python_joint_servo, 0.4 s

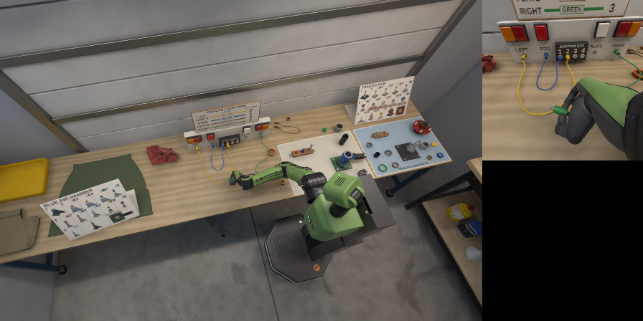R joints -1 38 115 -101 127, 448 -435 64, 54 -5 -84, -33 -93 -15, 3, tips 18 34 106, 18 58 107, 6 45 62, -10 43 56. Torso joints 670. Base. Camera 532 212 1600, -11 -45 -89, -97 23 0
arm.servo_j([-0.012, 0.670, 2.009, -1.767, 2.224])
arm.gripper.move(0.003)
arm.move_thumb(0.018, 0.034, 0.106)
arm.move_index(0.018, 0.058, 0.107)
arm.move_middle(0.006, 0.045, 0.062)
arm.move_ring(-0.010, 0.043, 0.056)
torso.move(0.670)
base.move(0.000, 0.000, 0.000)

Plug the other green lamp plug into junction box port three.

arm.servo_j([-0.017, 0.675, 2.013, -1.767, 2.229])
arm.gripper.move(0.000)
arm.move_thumb(0.019, 0.042, 0.103)
arm.move_index(0.020, 0.051, 0.103)
base.move(0.042, -0.005, -0.223)
